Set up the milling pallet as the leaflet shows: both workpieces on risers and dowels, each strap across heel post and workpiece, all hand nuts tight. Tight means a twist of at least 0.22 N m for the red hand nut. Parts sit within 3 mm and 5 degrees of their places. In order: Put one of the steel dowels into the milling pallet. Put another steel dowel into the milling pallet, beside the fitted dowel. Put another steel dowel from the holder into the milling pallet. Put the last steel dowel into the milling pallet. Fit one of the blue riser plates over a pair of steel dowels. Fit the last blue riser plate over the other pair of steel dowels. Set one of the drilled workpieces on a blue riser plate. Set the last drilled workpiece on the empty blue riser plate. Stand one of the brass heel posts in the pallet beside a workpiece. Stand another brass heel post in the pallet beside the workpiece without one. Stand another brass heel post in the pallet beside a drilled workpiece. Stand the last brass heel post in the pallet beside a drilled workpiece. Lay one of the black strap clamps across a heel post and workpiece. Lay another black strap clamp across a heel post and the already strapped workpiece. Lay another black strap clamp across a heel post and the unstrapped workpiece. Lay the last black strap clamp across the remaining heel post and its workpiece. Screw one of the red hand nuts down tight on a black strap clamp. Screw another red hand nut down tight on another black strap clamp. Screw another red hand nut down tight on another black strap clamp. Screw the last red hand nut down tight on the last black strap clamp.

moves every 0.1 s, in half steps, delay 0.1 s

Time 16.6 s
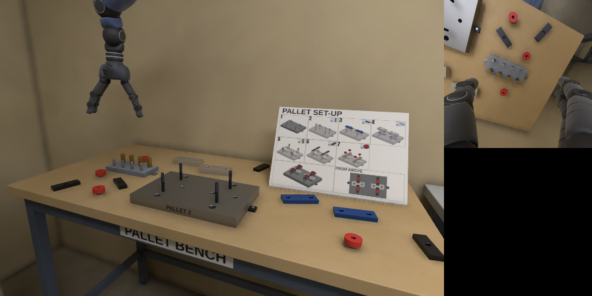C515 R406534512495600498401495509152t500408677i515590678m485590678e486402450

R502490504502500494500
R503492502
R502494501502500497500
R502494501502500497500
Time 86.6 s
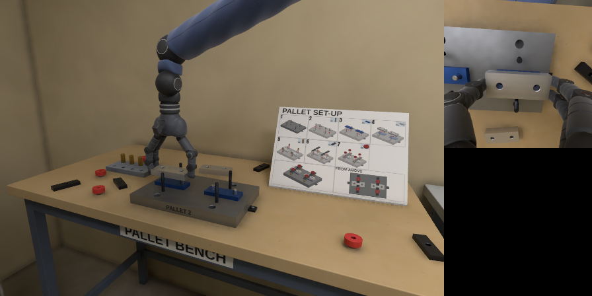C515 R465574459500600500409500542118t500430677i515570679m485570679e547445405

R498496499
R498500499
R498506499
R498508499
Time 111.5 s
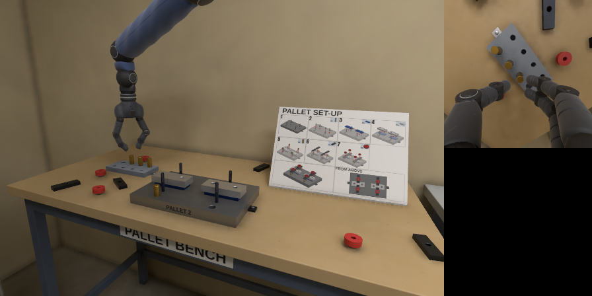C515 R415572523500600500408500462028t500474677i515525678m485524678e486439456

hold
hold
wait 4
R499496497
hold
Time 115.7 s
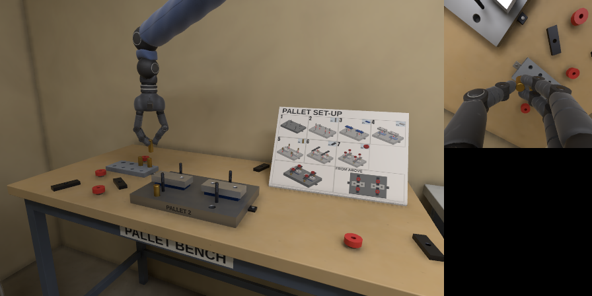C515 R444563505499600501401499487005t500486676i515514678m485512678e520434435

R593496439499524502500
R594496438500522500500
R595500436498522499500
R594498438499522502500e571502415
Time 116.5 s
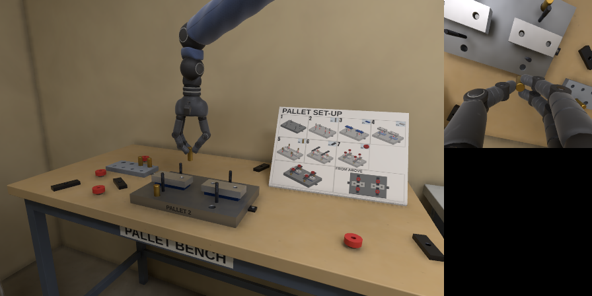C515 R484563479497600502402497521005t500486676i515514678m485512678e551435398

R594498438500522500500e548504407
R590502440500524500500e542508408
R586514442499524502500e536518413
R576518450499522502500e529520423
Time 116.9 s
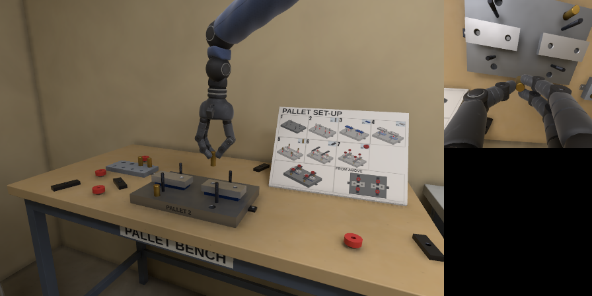C515 R506565464496600502408496539005t500486676i515514678m485512678e561437378

R558526464500518500500e520512448
R536538471498516499500i500494497m500495498
R517528485498512499500
R504522493500508500500
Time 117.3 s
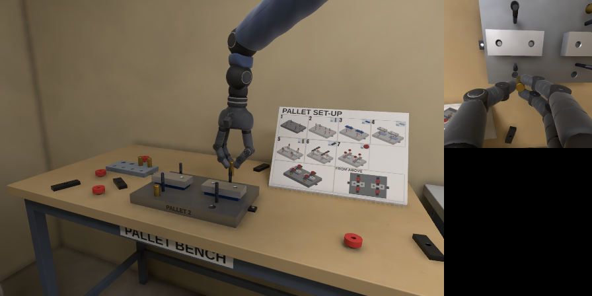C515 R515571458496600502413496549004t500486676i515514678m485512678e564439370

R498508499
hold
hold
hold
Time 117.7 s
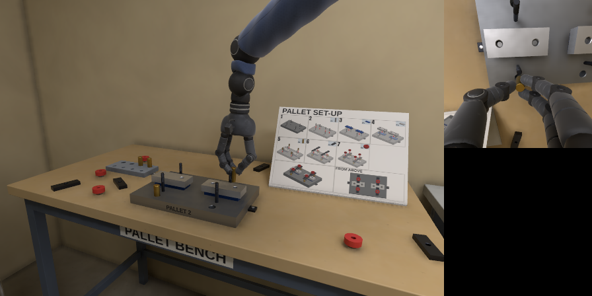C515 R516573458496600502414495551004t500486676i515514677m485512678e564440370

hold
hold
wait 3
R498498499
R498502499
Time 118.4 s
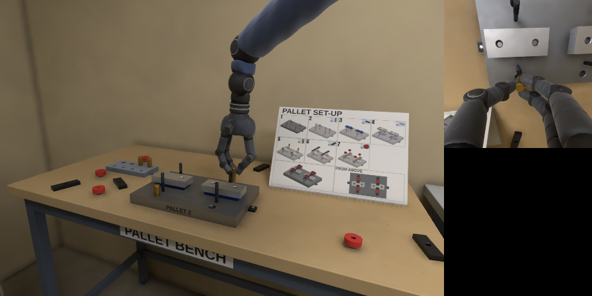C515 R516573458496600502414495551004t500486676i515514677m485512678e564440370

R498506499499500497500
R498508499
R497508501499500497500
R498506499
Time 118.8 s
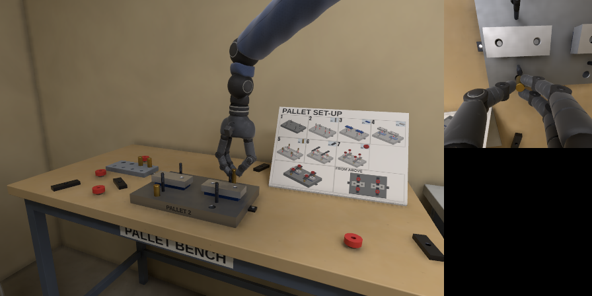C515 R516576459498600502414497551004t500486676i515514677m485512678e563441372

R498506499
R499508497
R497508498
R497508498
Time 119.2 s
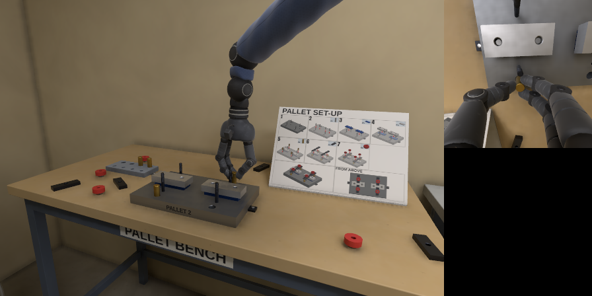C515 R516578459498600502414497551004t500486676i515514677m485512678e563442373

R498508499
R498508499
R497508498
R497506498
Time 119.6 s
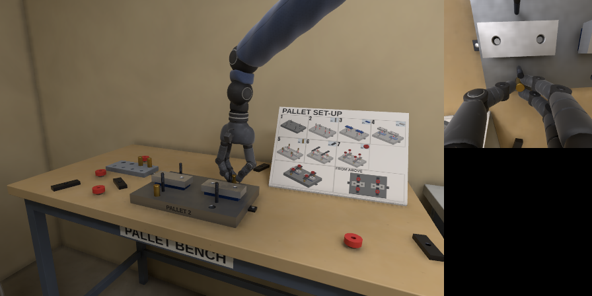C515 R516580459498600502414497551004t500486676i515514677m485512678e563443373

hold
R498496499
hold
hold
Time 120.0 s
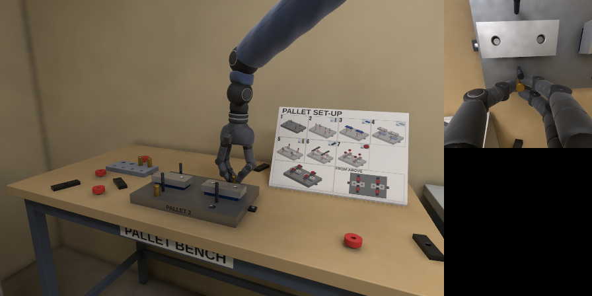C515 R516581459498600502414497551004t500486676i515514677m485511678e563443373

hold
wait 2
R497498498t500504498i500497499m500497499
Rt500501500i500499500m500499500
Rt500499500i500501500m500501500
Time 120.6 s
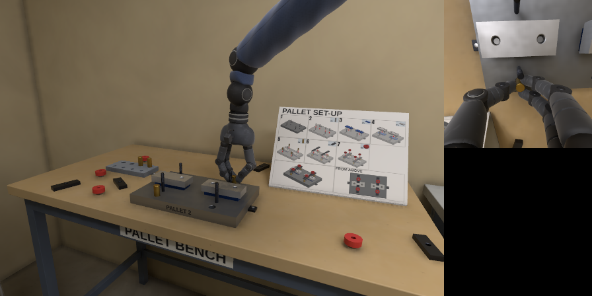C515 R516581459498600502414497551005t500486676i515514677m485512678e563443373

R498494499t500497500i500503500m500503500
R498484499t500496500i500504500m500504500
R497472498t500493500i500508500m500510500
R493452500500502500500t500492500i500510500m500511500
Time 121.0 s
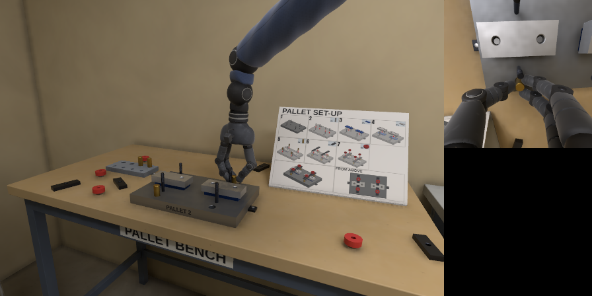C515 R516578459498600502414497551014t500481676i515519678m485516678e563442372

R483438508500506500500i500507500
R456440526500510500500t500496500i500503500m500504500
R426452542498512499500e478484565
R410470553498516499500e464488587
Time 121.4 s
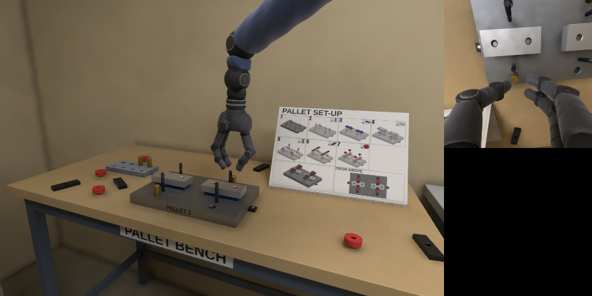C515 R510568462498600503417497556028t500474676i515525678m485524678e561439378

R405482560498518499500e460494593
R406492555498518499500e455500593
R406492555500518500500
R404494554500518500500
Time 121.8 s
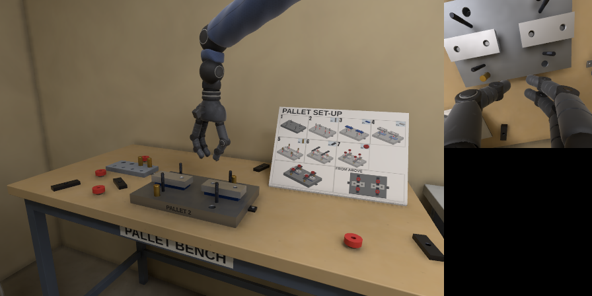C515 R491565475499600501425498566028t500474676i515525678m485524678e552438398

R406494555500518500500
R405494557500518500500e441506586
R404494554500518500500e439506584
R405494557500518500500e434506581
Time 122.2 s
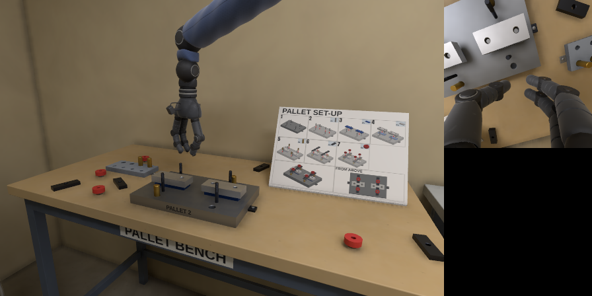C515 R469564489499600501436499577028t500474676i515525678m485524678e539439416

R406494555500518500500
R406494555500518500500
R406496555500520500500
R405496557501520498500
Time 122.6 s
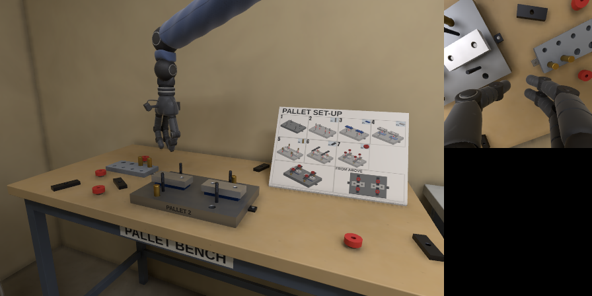C515 R451564500499600500445499584028t500474676i515525678m485524678e523441432

R406498555501518498500e417508567
R411506551500518500500e417508563
R417512548500518500500
R436522535500516500500
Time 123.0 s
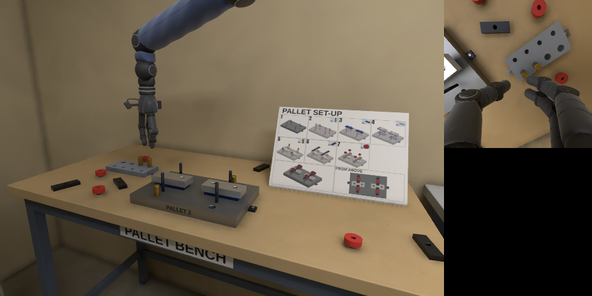C515 R433565512500600500458500591028t500474676i515525678m485524678e506443446

R456530523502512501500e447496532
R478528512502508501500e468496519
R488518504503506499500e486508507
Re496516502
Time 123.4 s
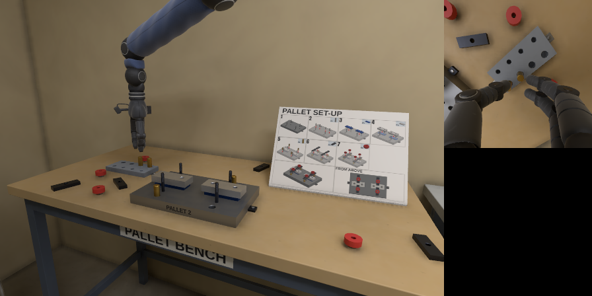C515 R425571517500600499465501594028t500474676i515525678m485524678e498444450

R497496501
hold
R497500498
hold
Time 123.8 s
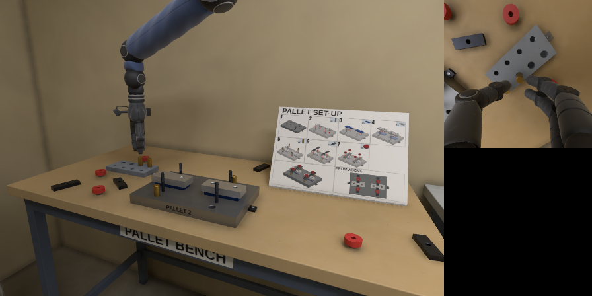C515 R424572517500600500466500594028t500474676i515525678m485524678e498444450

hold
R499496497
hold
hold
hold
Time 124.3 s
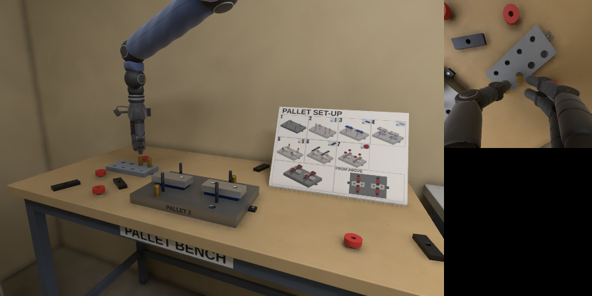C515 R425572517500600500466500594028t500474676i515525678m485524678e498444450

R498514496
R498532496
R498542496
R498540499t500504500i500497500m500496500
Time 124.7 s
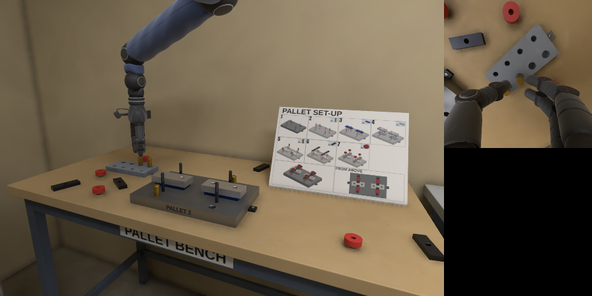C515 R425577517500600500466500594028t500474676i515525678m485524678e497448450

R498528499t500505500i500496500m500495500
R497514498m500495500
R498502496t500505500i500496500m500495500
Rt500505500i500496500m500495500
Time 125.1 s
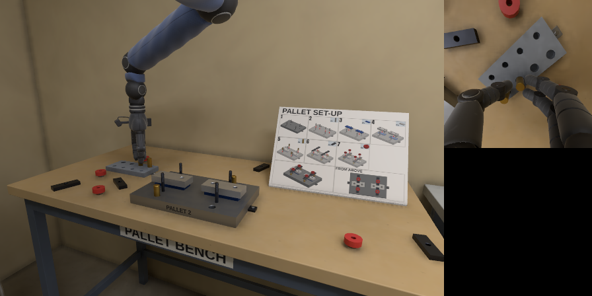C515 R425582517500600500466500594019t500479676i515521678m485520678e497451450

Rt500505500i500496500m500495500
Rt500505500i500496500m500495500
Rt500505500i500496500m500495500
R497498498t500505500i500496500m500495500
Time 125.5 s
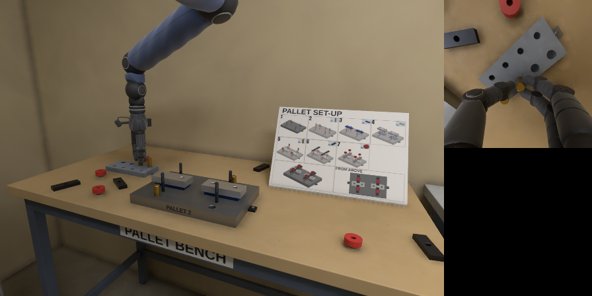C515 R425582517500600500466500594008t500485677i515517678m485514678e497451450

Rt500501499i500499500m500498499
Rt500503498i500498499m500497498
Rt500506497i500496498m500495497
R498498499t500507497i500495498m500494498
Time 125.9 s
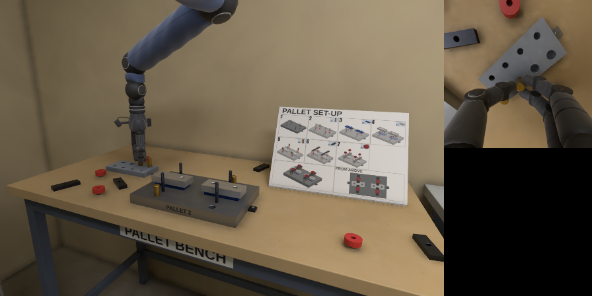C515 R425582517500600500466500594006t500486676i515516678m485513678e497451450

Rt500507497
hold
hold
R497484498i500495498m500495498
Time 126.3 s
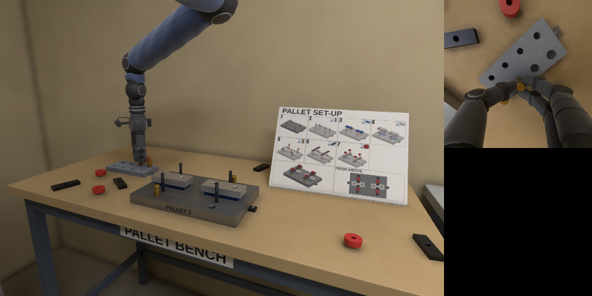C515 R425582517500600500466500594005t500487676i515516678m485512678e497451450

R499468497
R503446495e513470494
R511432488500498500500e521456490
R530422472500496500500
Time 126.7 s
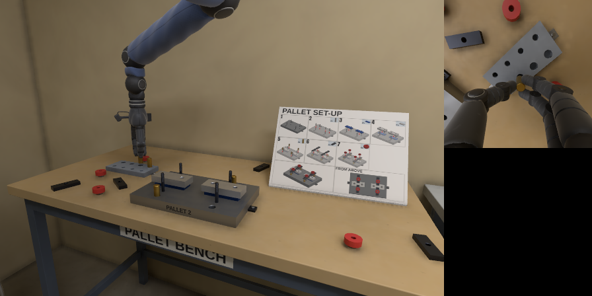C515 R426573516500600501466499594005t500487676i515516677m485512678e500445449

R552422458500494500500
R568438444502494501500
R574452439502494501500
R580466433500494500500
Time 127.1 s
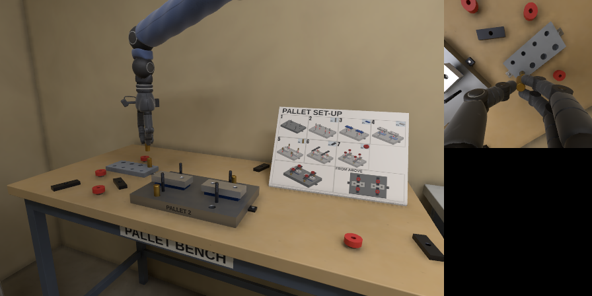C515 R439560505499600502462497592005t500487676i515516677m485512678e517437438

R580474433500492500500e580482431
R582482434499492502500e578482427
R583488433499494502500e575488423
R583500433500494500500
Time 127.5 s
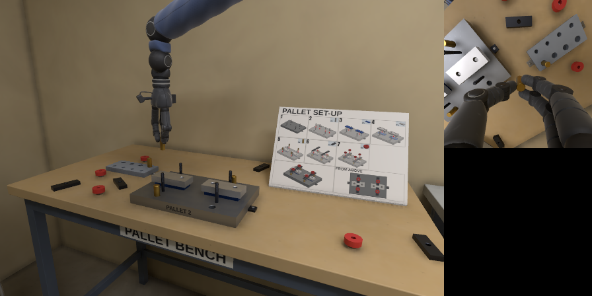C515 R459556490498600503456496590005t500487676i515516677m485512678e534433422

R580516433500494500500
R570534441500494500500
R555548453502494501500
R534556470500494500500e527528467
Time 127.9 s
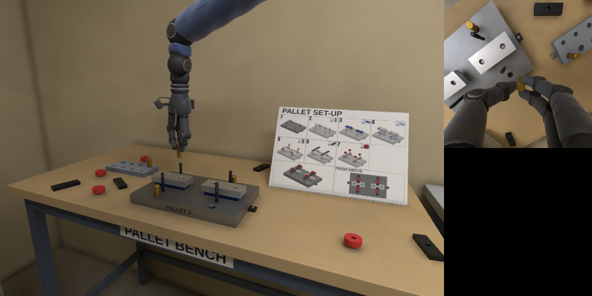C515 R472563479497600504453495588005t500487676i515515677m485512678e546437407

R517554482500494500500e508522488
R503538495e501520498
R499522497
R499508494
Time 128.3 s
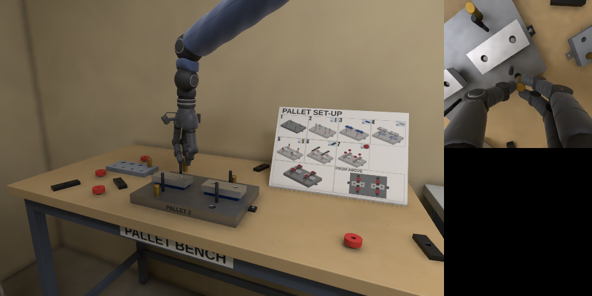C515 R475573477497600504451496587005t500487676i515515677m485512678e546441406

R498498496503500499500
hold
hold
hold
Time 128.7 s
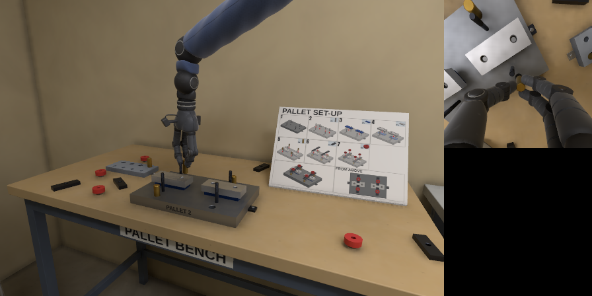C515 R475573477497600505450495587005t500487676i515515677m485512678e547441405

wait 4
R497500498
R498504499
R499508497
R499508497
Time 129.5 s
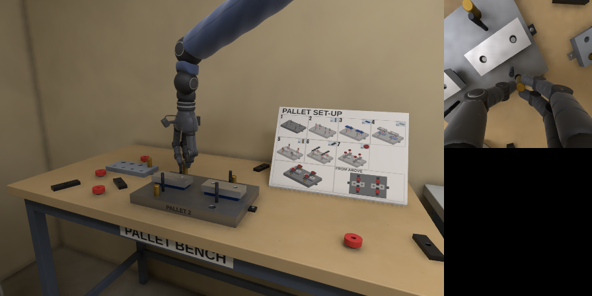C515 R475574477497600505450495587005t500487676i515515677m485512678e547442405

R499506497
R498506499
R497508498
R497508498
